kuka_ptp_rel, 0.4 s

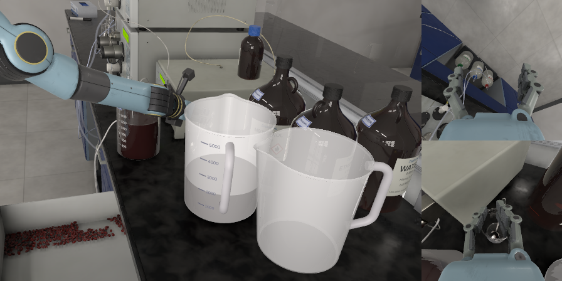R joints 32 30 31 -84 17 -77, 651 -585 933, 88 -14 -45, -16 -99 0, 20. L joints 48 0 47 0 -95 0, 615 241 983, 0 0 -100, 0 100 0, 104. Torso joints 617. Camera -345 -1029 1425, 82 33 -46, 42 -91 8

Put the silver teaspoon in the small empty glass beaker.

R: PTP_REL {A1 -14.58, A2 5.35, A3 25.54, A4 -34.54, A5 1.53, A6 45.70}
L: PTP_REL {A1 0.22, A2 0.03, A3 -0.51, A4 0.03, A5 0.24, A6 -0.01}
